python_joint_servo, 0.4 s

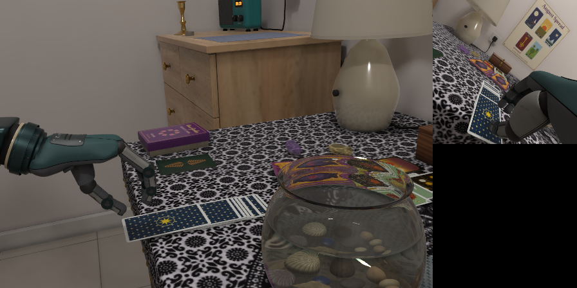R joints 36 25 138 -45 5, 481 -288 49, 39 -21 -90, 68 -59 43, 26, tips 15 27 124, 21 67 125, 4 68 125. Torso joints 485. Base. Camera 201 -718 290, 69 65 -32, 67 -74 -6
arm.servo_j([0.636, 0.429, 2.408, -0.792, 0.095])
arm.gripper.move(0.026)
arm.move_thumb(0.015, 0.027, 0.124)
arm.move_index(0.021, 0.067, 0.125)
arm.move_middle(0.004, 0.068, 0.125)
torso.move(0.485)
base.move(0.000, 0.000, 0.000)

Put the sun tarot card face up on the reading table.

arm.servo_j([0.638, 0.816, 2.463, -1.655, 0.003])
arm.move_index(0.021, 0.067, 0.126)
